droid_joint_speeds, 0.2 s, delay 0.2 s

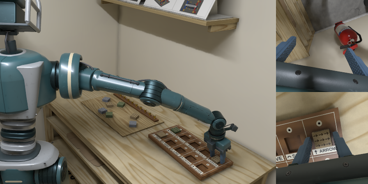R joints 92 113 -136 39 -47 50 -26, -7 -839 922, 13 -22 -97, -86 -50 0, 48. L joints 157 37 -113 101 -36 102 -121, 316 156 1373, 0 0 -100, 0 100 0, 110. Torso joints 490. Base. Camera -1032 -379 1688, 91 -8 -41, -7 -100 5

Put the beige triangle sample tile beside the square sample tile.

[-0.60, 0.14, 0.59, 0.42, -0.08, -0.02, 0.08, 0.57, 0.00, 0.00, 0.00, 0.00, 0.00, 0.00, 0.00, 0.00, 0.000, 0.000, 0.000, 0.00]
